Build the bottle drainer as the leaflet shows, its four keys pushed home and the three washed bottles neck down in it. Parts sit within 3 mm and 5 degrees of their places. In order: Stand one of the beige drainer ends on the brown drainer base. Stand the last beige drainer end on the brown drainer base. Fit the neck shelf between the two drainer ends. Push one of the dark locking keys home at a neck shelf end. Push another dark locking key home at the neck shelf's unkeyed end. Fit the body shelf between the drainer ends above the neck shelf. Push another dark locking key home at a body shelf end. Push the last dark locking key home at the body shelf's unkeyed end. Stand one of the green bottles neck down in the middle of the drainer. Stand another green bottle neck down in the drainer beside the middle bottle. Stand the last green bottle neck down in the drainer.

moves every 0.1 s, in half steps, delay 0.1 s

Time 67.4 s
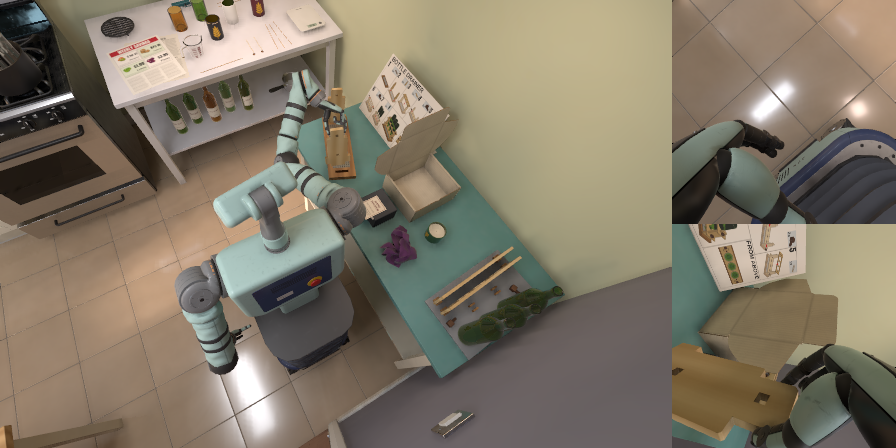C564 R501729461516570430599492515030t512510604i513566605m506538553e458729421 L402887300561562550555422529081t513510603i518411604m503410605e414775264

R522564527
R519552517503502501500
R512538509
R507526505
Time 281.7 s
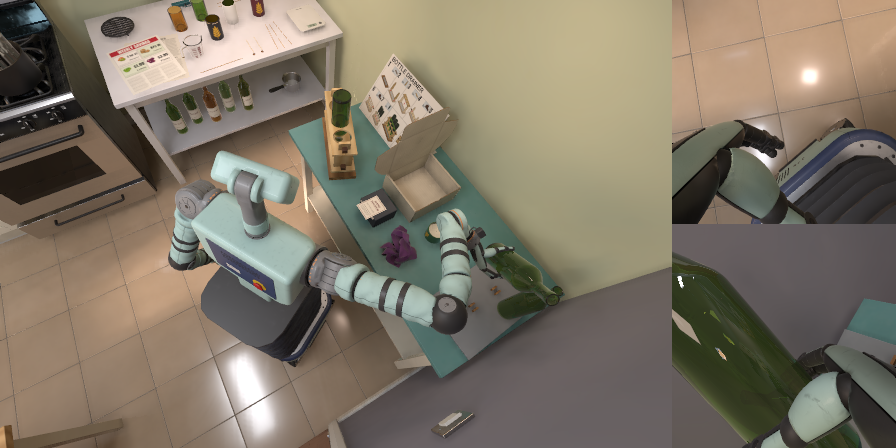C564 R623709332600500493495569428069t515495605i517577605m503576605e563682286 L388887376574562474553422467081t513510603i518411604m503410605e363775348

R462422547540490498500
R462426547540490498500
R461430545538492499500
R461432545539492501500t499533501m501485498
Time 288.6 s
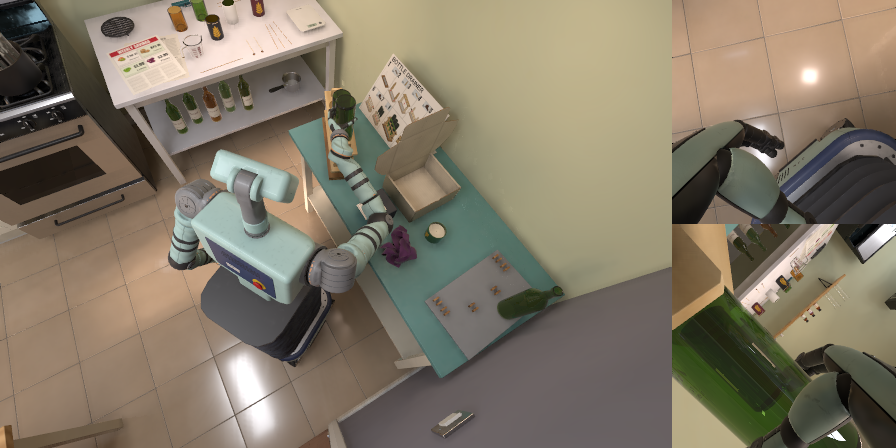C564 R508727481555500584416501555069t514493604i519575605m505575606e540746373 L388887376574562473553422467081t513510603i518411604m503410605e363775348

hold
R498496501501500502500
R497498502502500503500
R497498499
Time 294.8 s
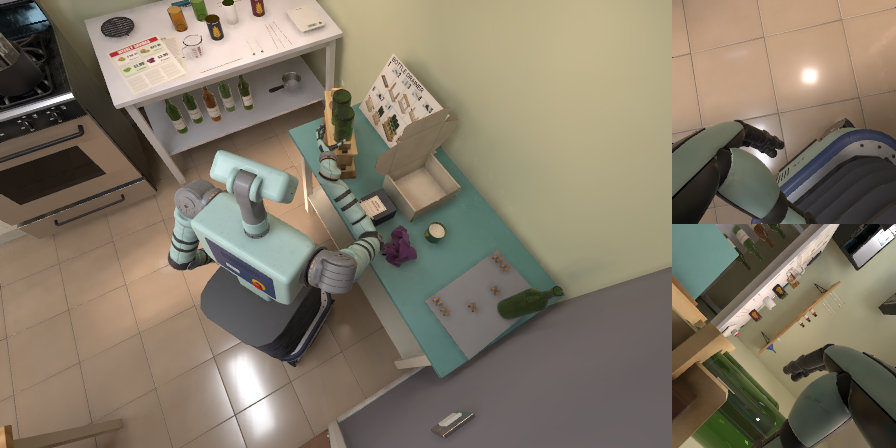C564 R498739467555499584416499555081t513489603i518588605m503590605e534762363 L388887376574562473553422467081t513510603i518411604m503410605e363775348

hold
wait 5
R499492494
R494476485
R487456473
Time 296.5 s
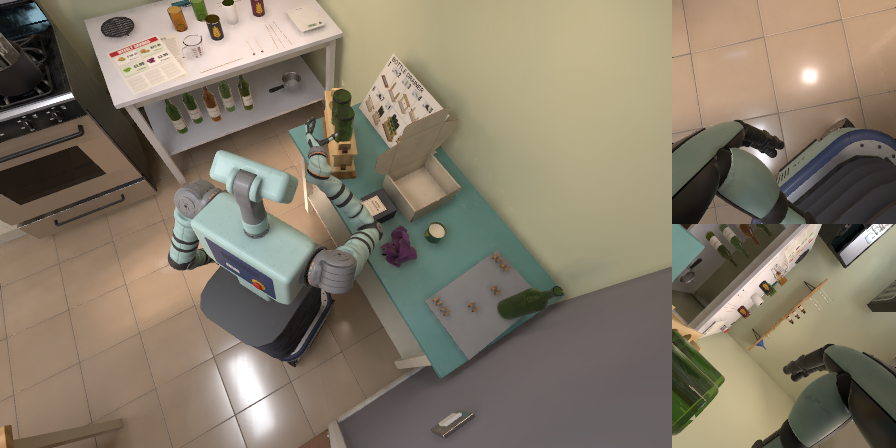C564 R489714452555499584416499555081t513489603i518588605m503590605e533755371 L388887376574562473553422467081t513510603i518411604m503410605e363775348

hold
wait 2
B502499496
B509496482
B518493465
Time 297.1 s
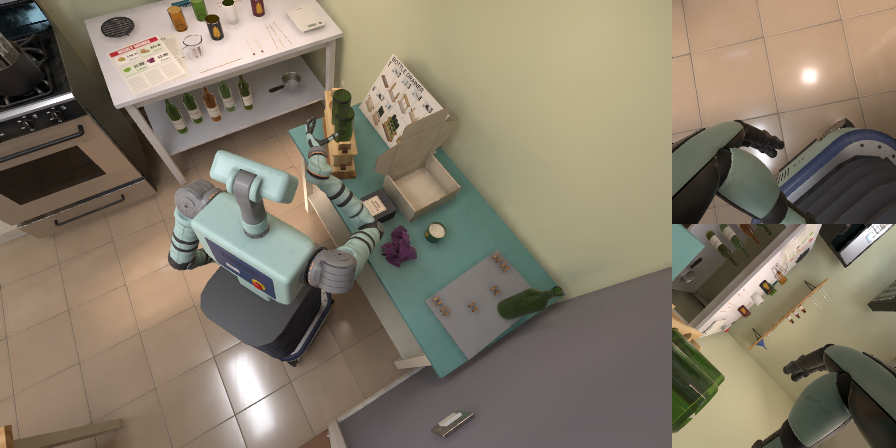C564 R490714451556499583417499556081t513489603i518588605m503590605e535755369 L389887377574562473553422467081t513510603i518411604m503410605e365775351

B524490451
B528488442
B529487441
B525488448
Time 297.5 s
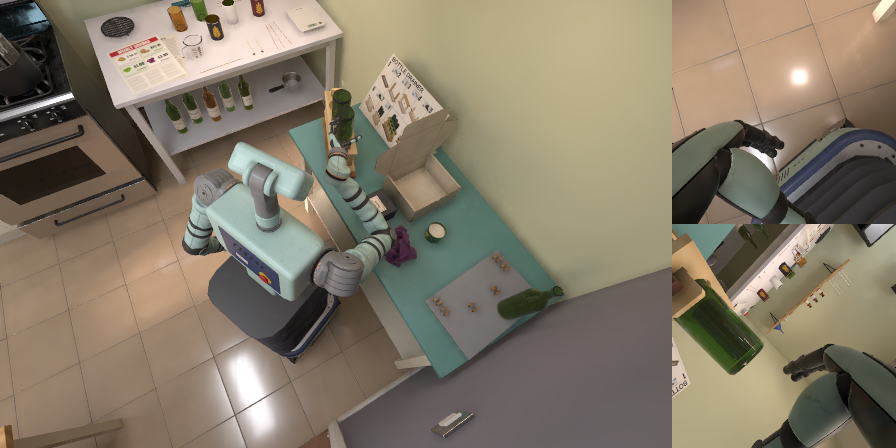C564 R514714450567499575425499567081t513489603i518588605m503590605e546755363 L403887390569562463548422460081t513510603i518411604m503410605e375775366

B519492460
B511496478
hold
hold
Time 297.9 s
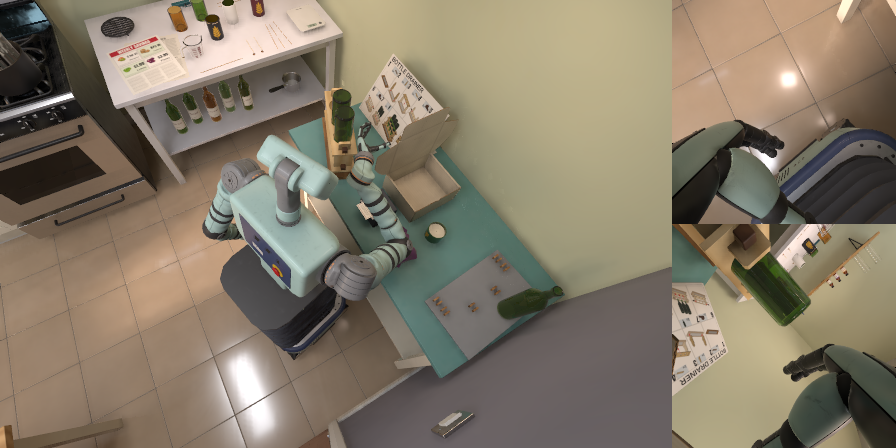C564 R537714445575499566434499575081t513489603i518588605m503590605e556755356 L419887400564562455543422454081t513510603i518411604m503410605e387775379

hold
hold
hold
hold
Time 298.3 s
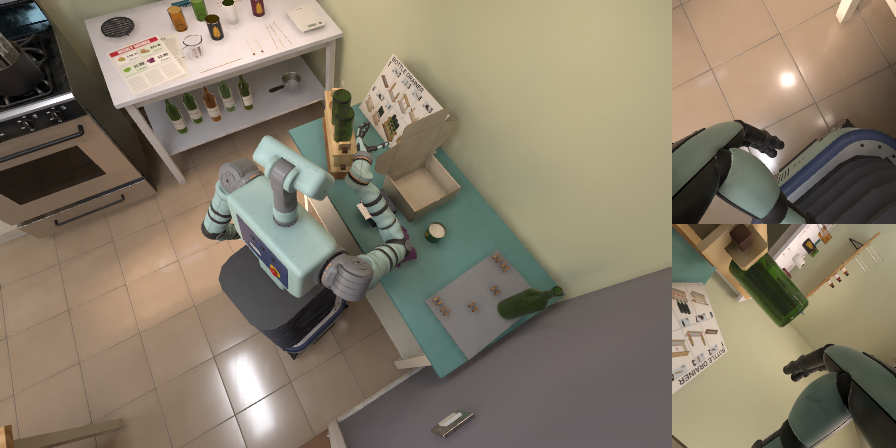C564 R535714445575499566434499575081t513489603i518588605m503590605e556755356 L418887400564562455543422454081t513510603i518411604m503410605e387775379

hold
hold
hold
R525496484487500493500
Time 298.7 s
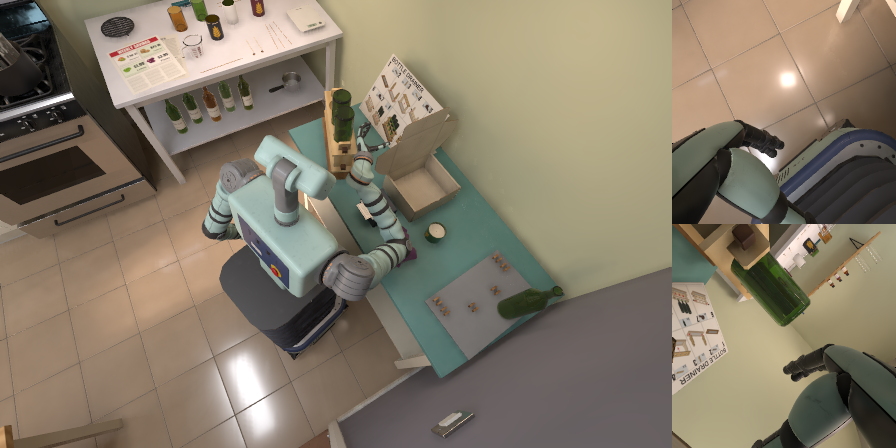C564 R535714446575499566434499575081t513489603i518588605m503590605e556755356 L418887400564562455543422454081t513510603i518411604m503410605e387775379

R556496469473500488500
R582496454462500485500
R599500444453500481500
R604504437450500480500
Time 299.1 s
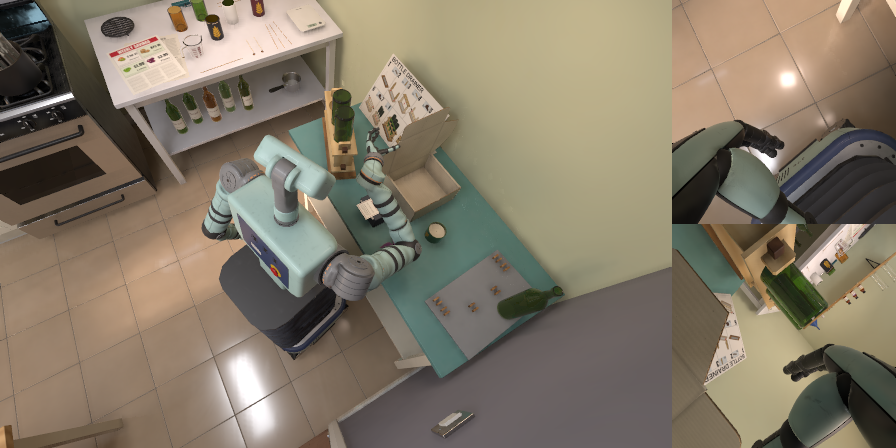C564 R549714438575506566435523572081t513489603i518588605m503590605e570746348 L418887400564562455543422454081t513510603i518411604m503410605e387775379

R604506435447500479500
R601508434447502479500
R598512434447502479500
R595518433447502479500e533444440
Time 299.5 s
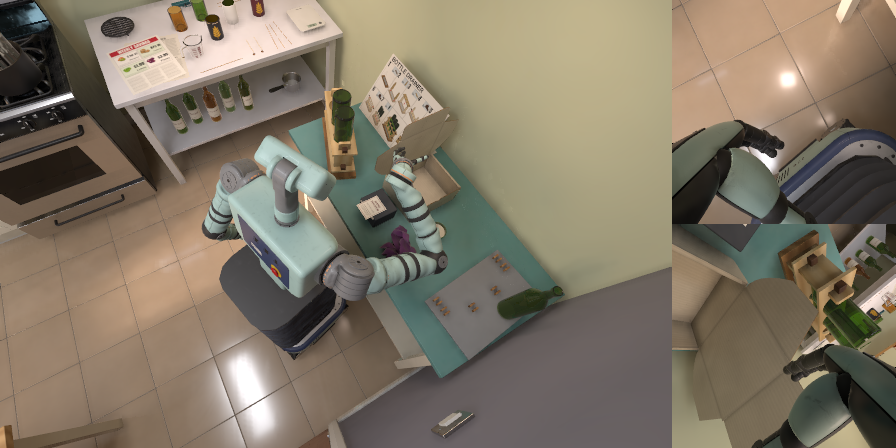C564 R572717424577519561442560556081t513489603i518588605m503590605e582731332 L418887400564562455543422454081t513510603i518411604m503410605e387775379

R592520430447502479500e523452446
R588522428447502479500e516456447
R585524427447502479500e512460452
R582530425447502479500e509468454
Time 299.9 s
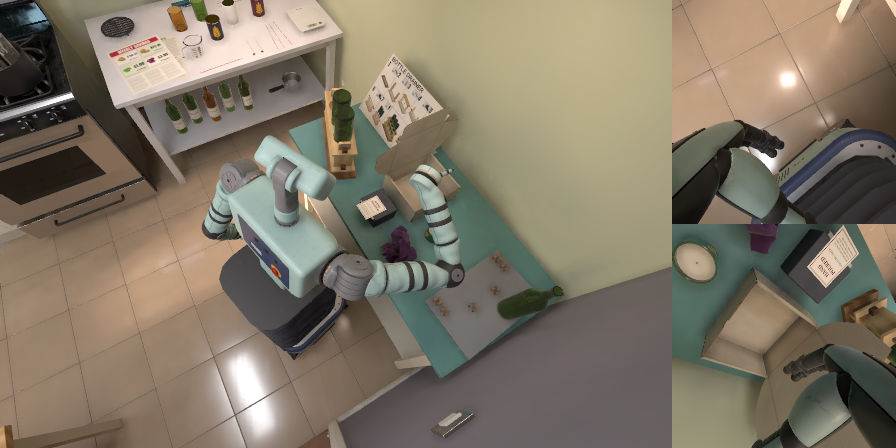C564 R593723408581528551455585526081t513489603i518588605m503590605e586721320 L418887400564562455543422454081t513510603i518411604m503410605e387775379

R579534424449504478500e506476458
R574536424449504478500e503482460
R572538420447502479500e500488463
R569542418447502479500
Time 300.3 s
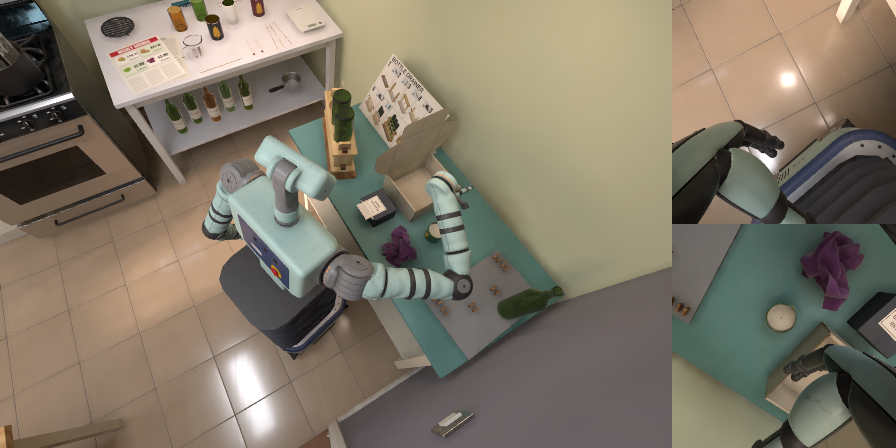C564 R611731391587531539470595491081t513489603i518588605m503590605e587718311 L418887400564562455543422454081t513510603i518411604m503410605e387775379

R565546415448502476500
R562550415448502476500
R560552414449502478500
R556554411449502478500
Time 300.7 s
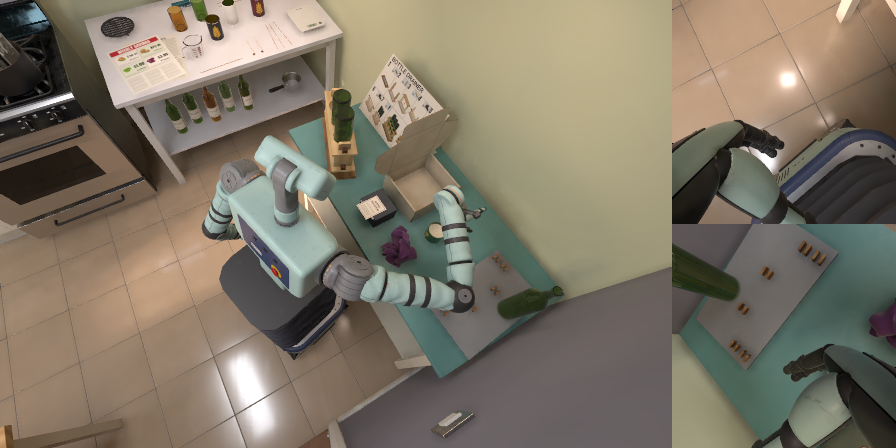C564 R626742372592529526485587454081t513489603i518588605m503590605e586719302 L418887400564562455543422454081t513510603i518411604m503410605e387775379

R552558409448502476500
R549562408448502476500
R546566406448502476500
R542568403448500476500
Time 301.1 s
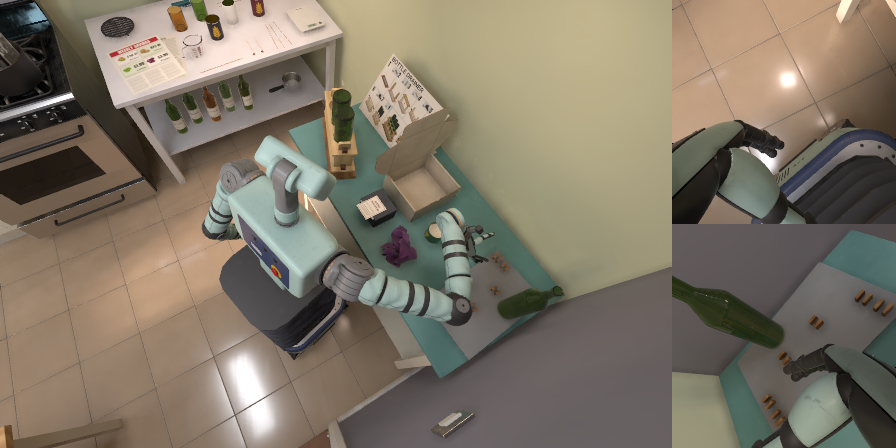C564 R638755352596522515498564423081t513489603i518588605m503590605e583723294 L418887400564562455543422454081t513510603i518411604m503410605e387775379

R539570402449500478500
R537574402449500478500
R532576402449500478500
R525570410454500480500
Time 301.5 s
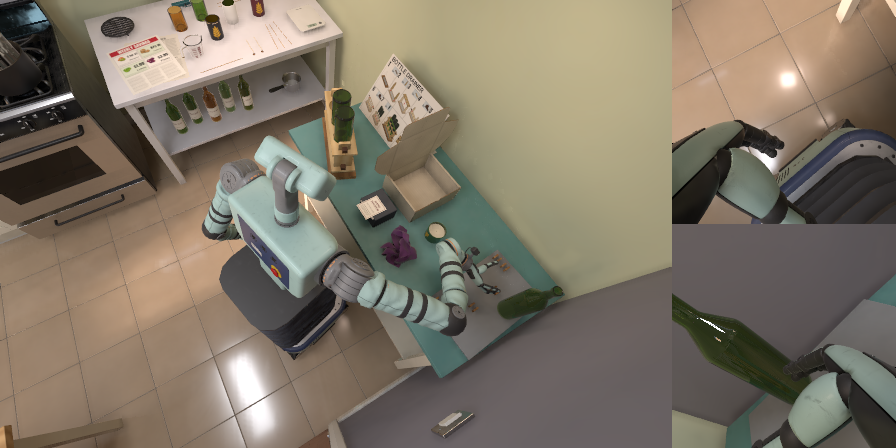C564 R647771330599510509505529405081t513489603i518588605m503590605e581729290 L418887400564562455543422454081t513510603i518411604m503410605e387775379

R521560422461500483500
R512544443471500489500
R505528463482500492500
R502514483491498496500
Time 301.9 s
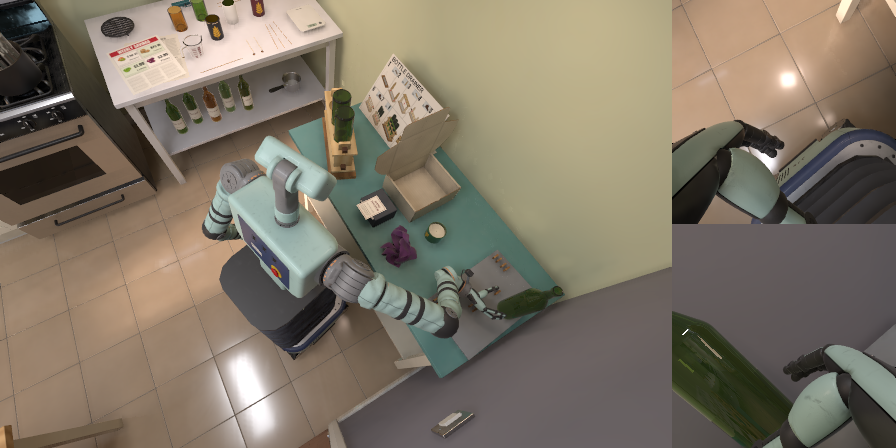C564 R652783314600501507507503400081t513489603i518588605m503590605e579736291 L418887400564562455543422454081t513510603i518411604m503410605e387775379

hold
R496498500
hold
hold
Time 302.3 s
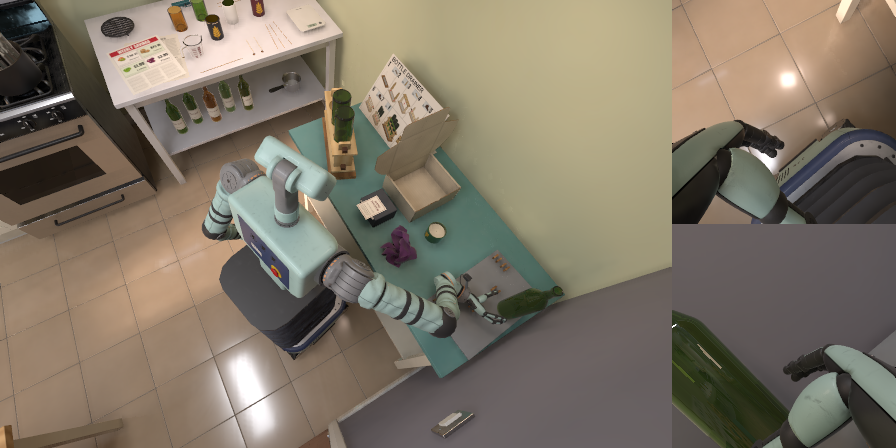C564 R652784313600500507507500400081t513489603i518588605m503590605e579736290 L418887400564562455543422454081t513510603i518411604m503410605e387775379

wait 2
R498496501
R503496501
R519496501
R537496500500502500500
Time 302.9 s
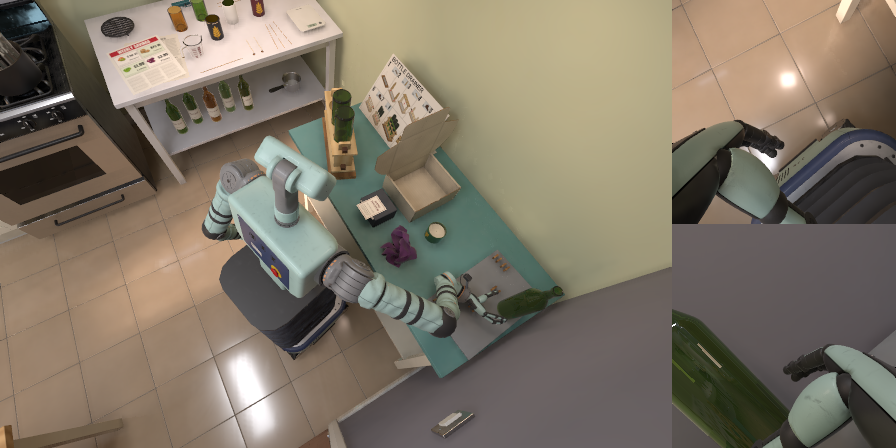C564 R654784313600500507507500400081t513489603i518588605m503590605e579737292 L418887400564562455543422454081t513510603i518411604m503410605e387775379

R546496500
R544496501
R535496501
R525496500
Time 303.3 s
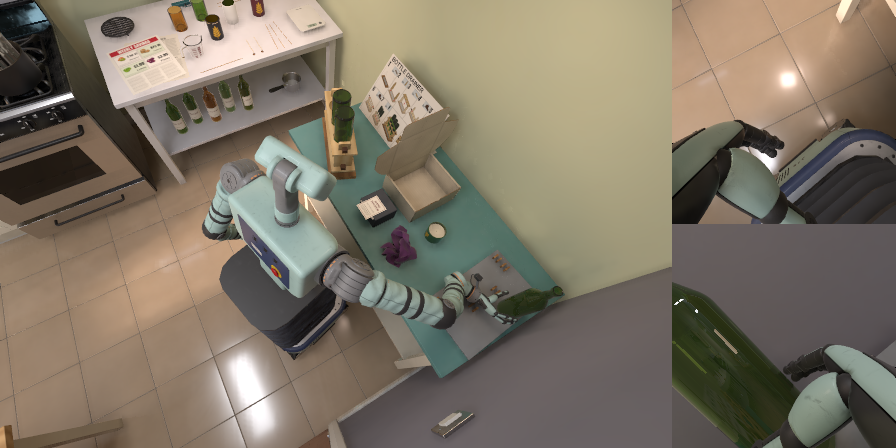C564 R664784313600500506506500400081t513489603i518588605m503590605e580738298 L418887400564562455543422454081t513510603i518411604m503410605e387775379

R521494500
R521496500
R519496501
R516494500
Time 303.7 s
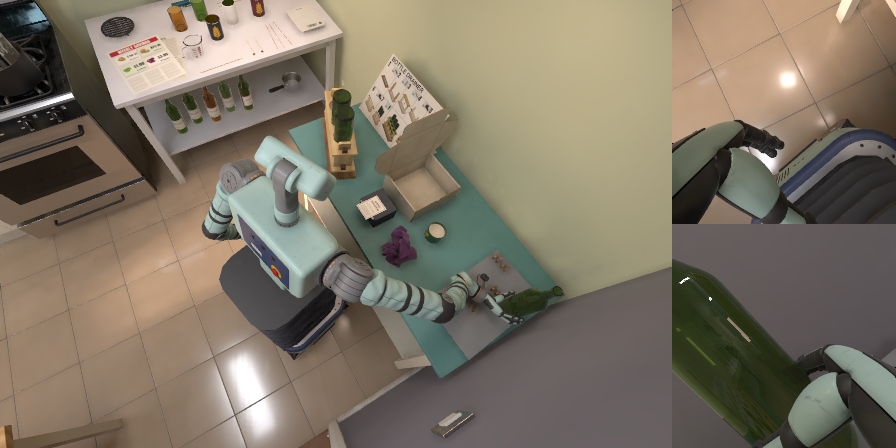C564 R669784313600500506506500400081t513489603i518588605m503590605e580739302 L418887400564562455543422454081t513510603i518411604m503410605e387775379

R508496502
R501496502
Ri500501500
Rt500508502i500499500m500497500
Rt500510502m500495500
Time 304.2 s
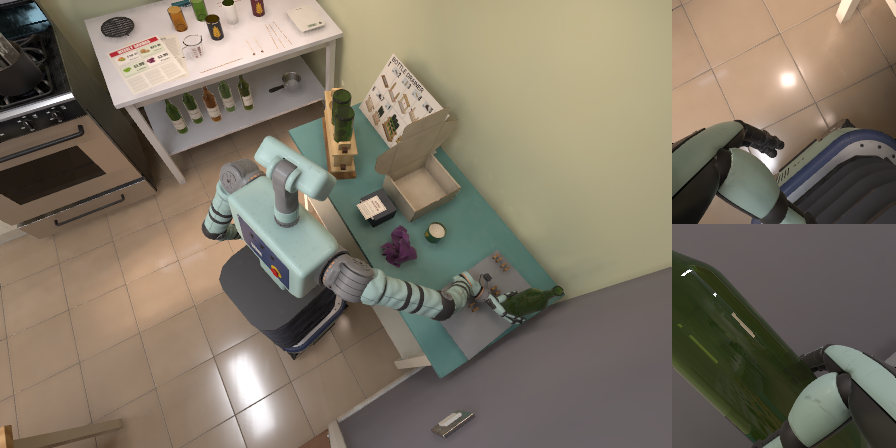C564 R671784313600500507507500400081t513490603i518589604m503590605e581740303 L418887400564562455543422454081t513510603i518411604m503410605e387775379

Ri500501500m500495500
Rt499501501i500501500m500495500
Rm500495500
Rm500495500
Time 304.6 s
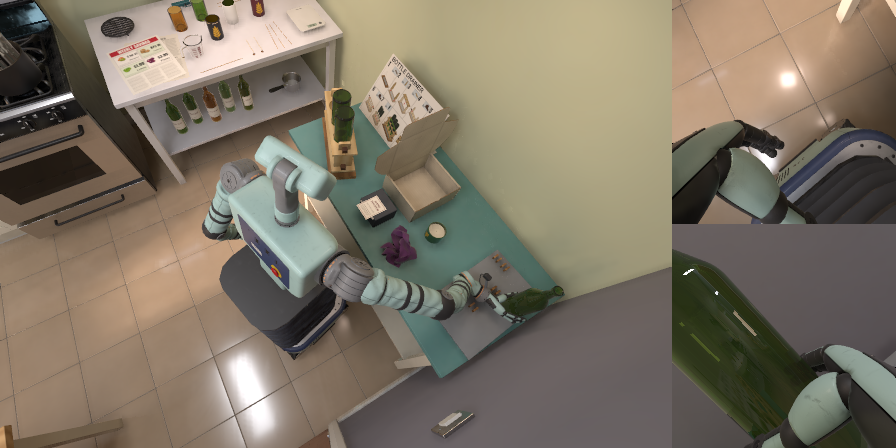C564 R671784313600500507507500400081t513494604i518590604m503583605e581740303 L418887400564562455543422454081t513510603i518411604m503410605e387775379

Rt500501500m500495500
Rm500495500
Rt500501501m500495500
Rm500495500
Rt500508502i500496502m500499500
Rt501526503i500487504m500495500
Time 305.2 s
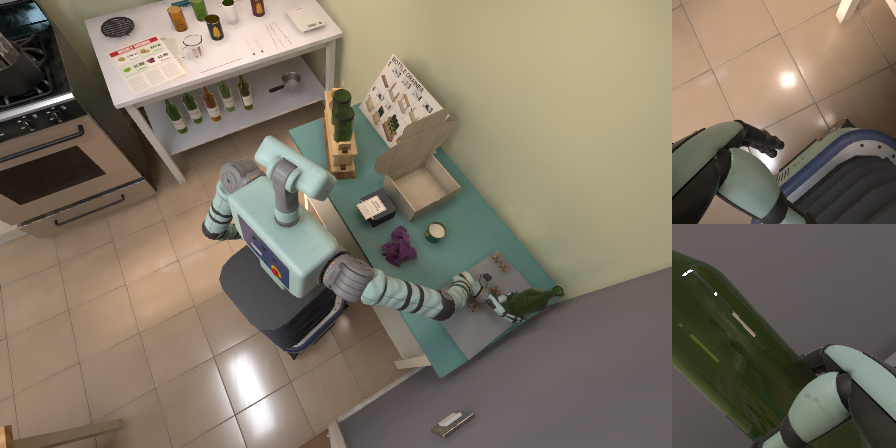C564 R671784313600500507507500400079t512491604i518589604m503578605e581740303 L418887400564562455543422454081t513510603i518411604m503410605e387775379

Rt502540500i499478504m500490499
Rt502542497i499476503m500486498
R499494498t501538497i499475503m500485498
R499484498t501536497m500484498
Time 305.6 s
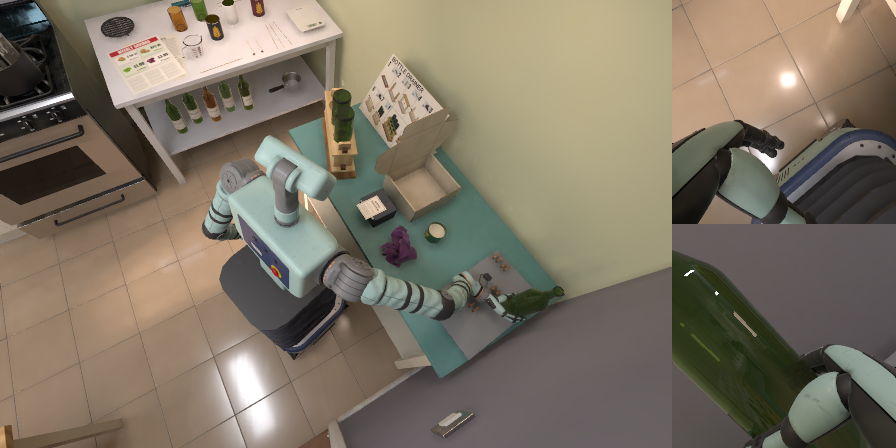C564 R671784313600500507507500400069t513500605i517585605m503578605e581740303 L418887400564562455543422454081t513510603i518411604m503410605e387775379

R497472499i500479503
R497462499
R497456499
R497458502t505536498
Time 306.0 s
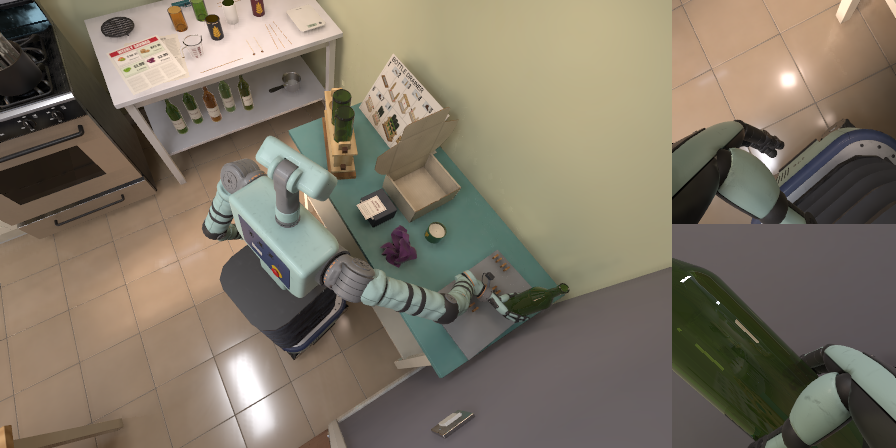C564 R671778313600500507507500400069t510500605i518585605m502577605e582735299 L418887400564562455543422454081t513510603i518411604m503410605e387775379

R497464502
R497478499
hold
Rt506537498i499479503m501486498
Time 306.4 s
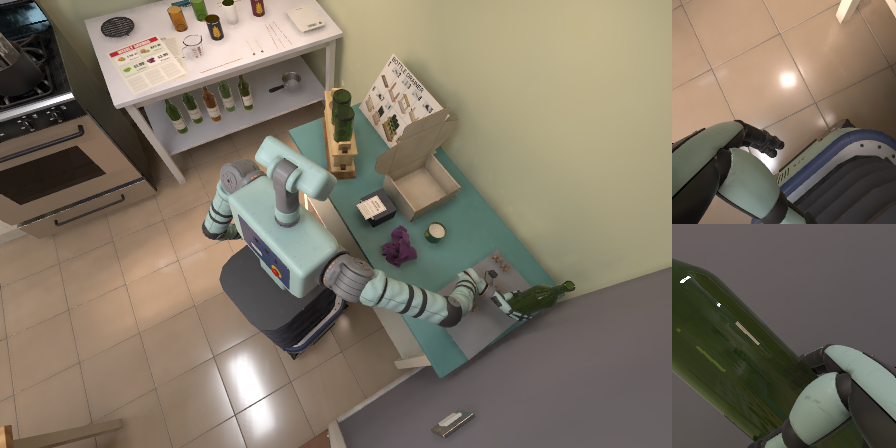C564 R671774313600500507507500400069t510499605i518584606m503577605e582732297 L418887400564562455543422454081t513510603i518411604m503410605e387775379

hold
hold
hold
R497492502
R495492503
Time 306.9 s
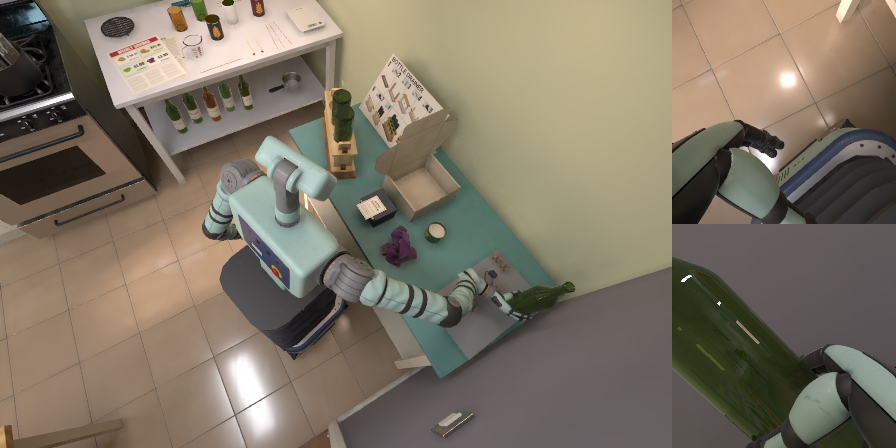C564 R671774313600500507507500400070t512499605i517585605m503577605e582732297 L418887400564562455543422454081t513510603i518411604m503410605e387775379

R495494503
hold
hold
hold
R485470506500512500500
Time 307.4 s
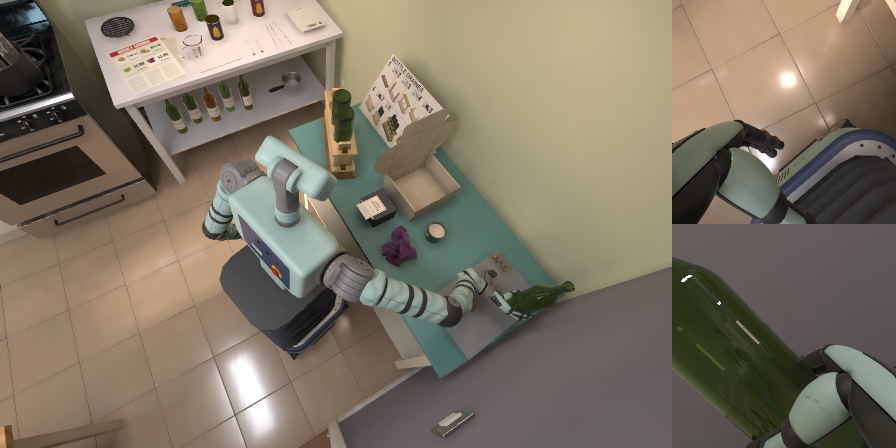C564 R670774314600500507507500400070t512499605i517585605m503577605e582732298 L418887400564562455543422454081t513510603i518411604m503410605e387775379

R470442512500524500500
R461412517500534500500
R456394520500542500500
R463406516499536498500
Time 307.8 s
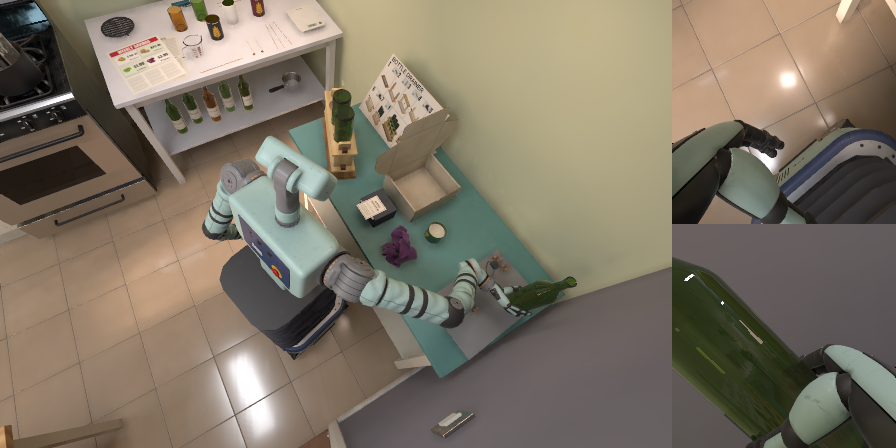C564 R664761316599501486486500401070t512499605i517585605m503577605e583729297 L418887400564562455543422454081t513510603i518411604m503410605e387775379

R475428512499528498500e505498518
R478440510499524498500e504504519
R477440515501522497500e493536520
R478436517501520497500e478584531
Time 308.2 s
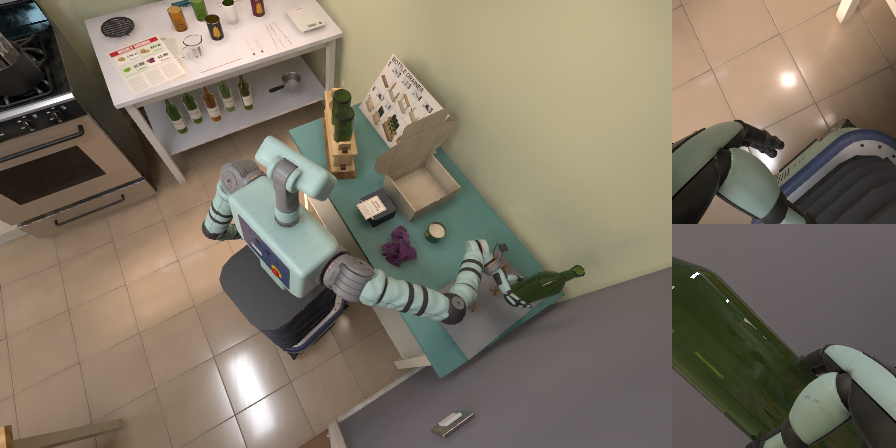C564 R658746318594501466466500406070t512499605i517585605m503577605e583732300 L418887400564562455543422454081t513510603i518411604m503410605e387775379

R476436506499522498500e473590545
R472440500496526497500e478564556
R472440504498524497500e486536561
R471428509502528495500e492518576
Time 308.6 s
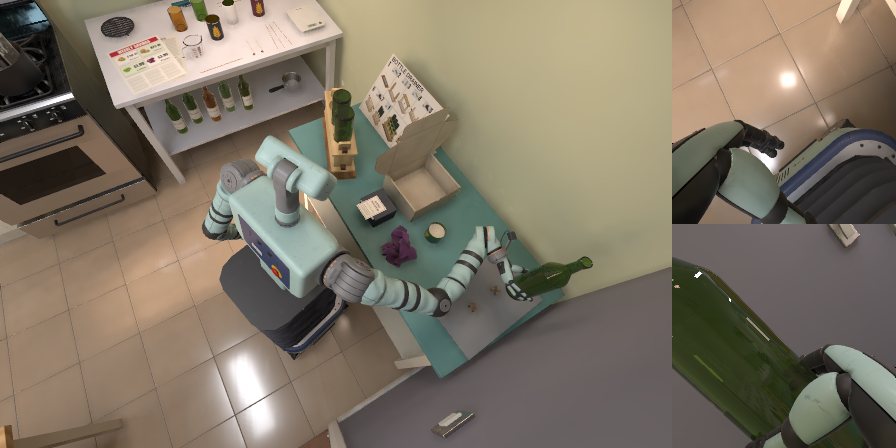C564 R654735319588501452452500412070t512498605i517585605m503576605e579745308 L418887400564562455543422454081t513510603i518411604m503410605e387775379

R464406513510536490500e498494599
R461400517518538483500e501472612
R465408515524534473500e501452605
R468422513529530466500
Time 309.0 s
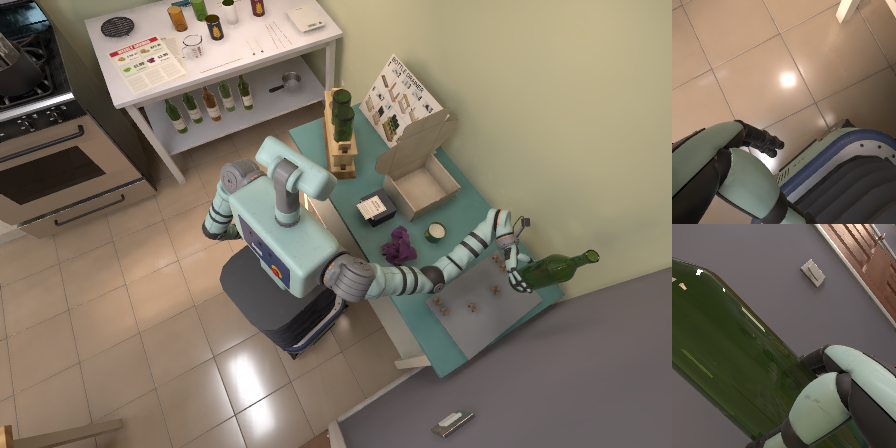C564 R646715321571501430430514430070t512499605i517585605m503577605e578741334 L418887400564562455543422454081t513510603i518411604m503410605e387775379

R472430511530526463500
R475434509529524461500e496430571
R477438508526522460500e493426566
R478442510525522459500e491424553
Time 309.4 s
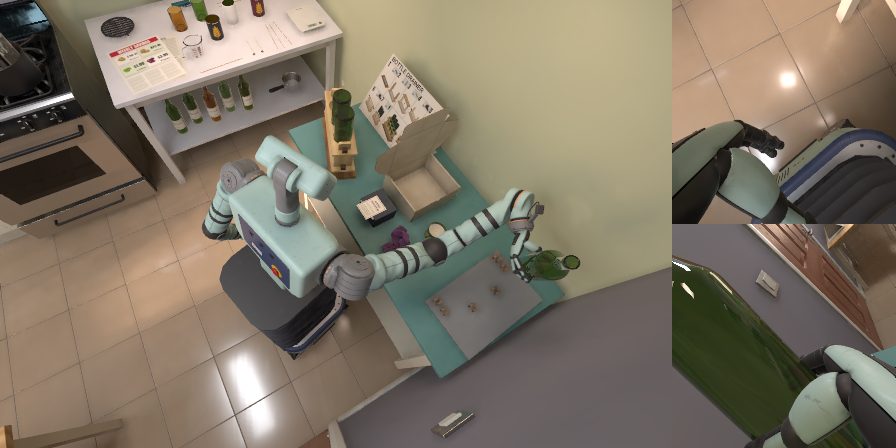C564 R640701323556500417427549451070t513499605i517585605m503576605e577726349 L418887400564562455543422454081t513510603i518411604m503410605e387775379

R477444508524522457500e490424544
R477446508524520457500e487428537
R478446506521518456500i500479503m501487499e485430531
R480450505518518455500e485434527
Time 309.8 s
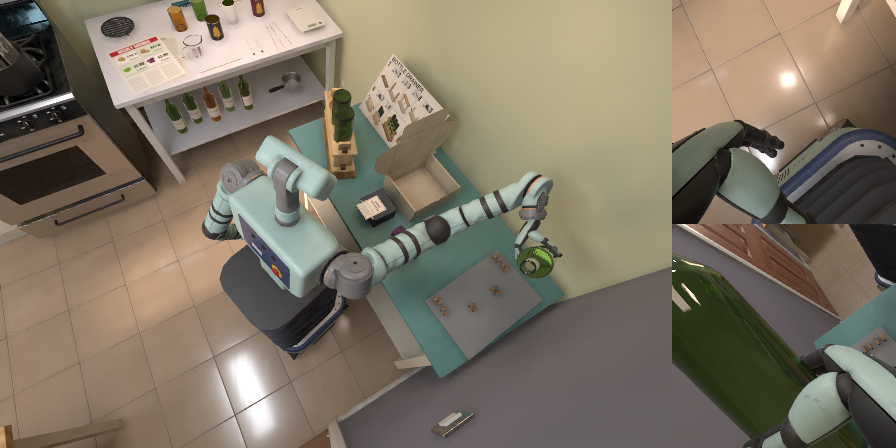C564 R636689324542500409443578474070t514499605i517586605m503576605e575710358 L418887400564562455543422454081t513510603i518411604m503410605e387775379

R480452505518520455500
R481452506516518454500
R482452505513518454500t500536497m501486498
R481456504513518454500
